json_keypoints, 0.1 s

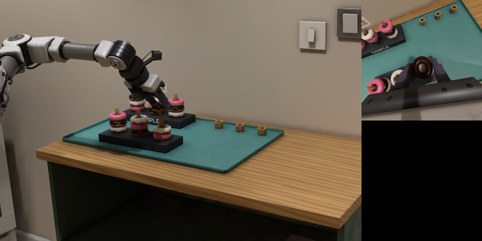R 766 -41 141, 62 10 -78, 16 -99 0, 48. Camera -260 -1463 624, 59 76 -29, 78 -62 -5
{"arm": {"points": [691.8, -53.2, 234.6, 760.8, -7.2, 141.3, 772.1, -74.8, 141.5]}}

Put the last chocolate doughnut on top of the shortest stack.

{"arm": {"points": [693.5, -54.5, 228.3, 761.9, -9.0, 134.5, 772.9, -75.3, 134.5]}}
